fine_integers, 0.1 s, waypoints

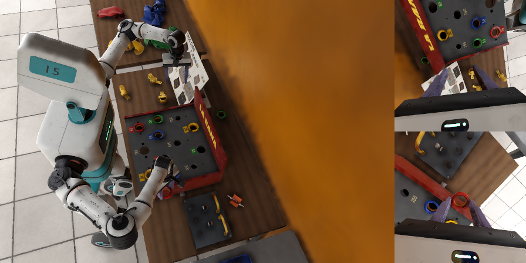R 388 -150 156, 0 -1 -100, -66 -75 0, 57. L 401 370 330, 0 0 -100, -99 -16 0, 80. Base. Camera 471 -649 1400, 3 56 -83, 100 3 6
38817,-15031,15598,29374,-10989,33,5674,40056,37001,32984,-23963,20292,18,7984,0,0,0

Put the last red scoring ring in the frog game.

38000,-8962,16970,29493,-10893,32,4684,40029,37013,32939,-24047,20213,45,7984,-2,1,2
